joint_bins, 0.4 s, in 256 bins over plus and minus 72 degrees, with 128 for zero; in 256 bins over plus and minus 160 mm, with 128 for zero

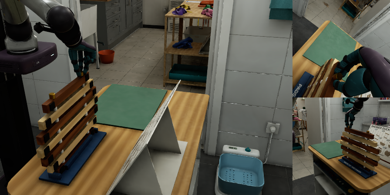R joints 53 48 27 63 11 93 -122, 498 -253 298, -1 0 -100, 0 100 0, 12, tips 15 32 125, 24 59 126, 6 59 126, -10 40 66, -21 39 60. Torso joints 752. Base. Camera 1010 -1160 689, -26 86 -44, 96 28 0

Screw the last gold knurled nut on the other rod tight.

128 128 128 128 128 128 128 0 129 137 124 127 124 126 128 123 126 128 128 126 128 128 126 128 128 128 128
